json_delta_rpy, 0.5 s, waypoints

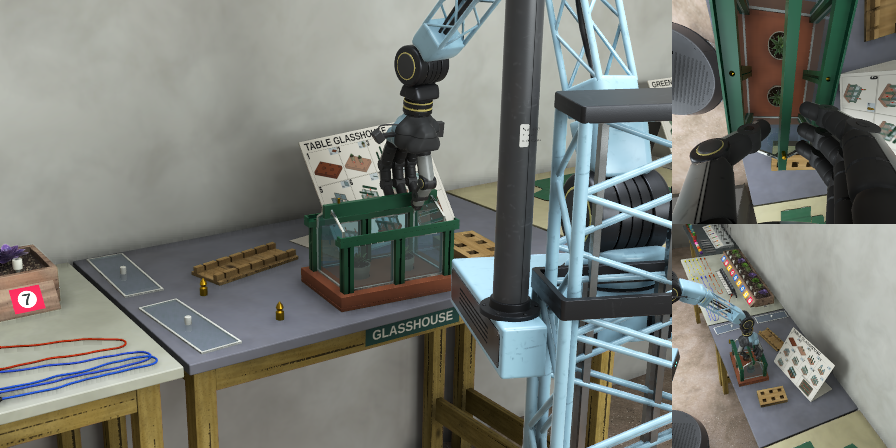R 607 214 193, 11 5 -99, 94 32 12, 36, tips 0 -31 176, 30 29 178, 0 29 178, -30 29 178. Base. Camera -1418 648 792, 94 -13 -31, -14 -99 -1

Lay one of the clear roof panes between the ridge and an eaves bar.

{"arm": {"position": {"x": -0.1, "y": 0.2, "z": 28.9}, "thumb": {"thumb_x": 0.0, "thumb_y": -0.7, "thumb_z": -0.1}, "index": {"index_x": 0.0, "index_y": 0.6, "index_z": -0.1}, "middle": {"middle_x": 0.0, "middle_y": 0.6, "middle_z": -0.1}, "ring": {"ring_x": 0.0, "ring_y": 0.6, "ring_z": -0.1}}}
